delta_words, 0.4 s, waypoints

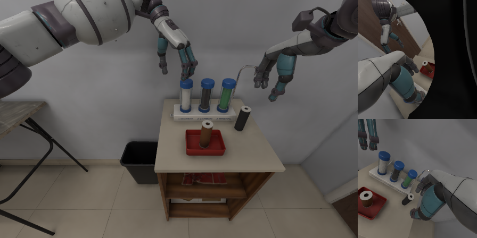R 277 208 390, 0 100 0, 0 0 100, 59, tips 21 18 153, 30 97 154, 6 97 155. L -16 198 498, 0 100 0, -83 0 56, 69, tips 22 -13 153, 30 -102 154, 6 -102 154. Base. Camera 463, 0 65 76, 100 0 0

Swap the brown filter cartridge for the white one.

done
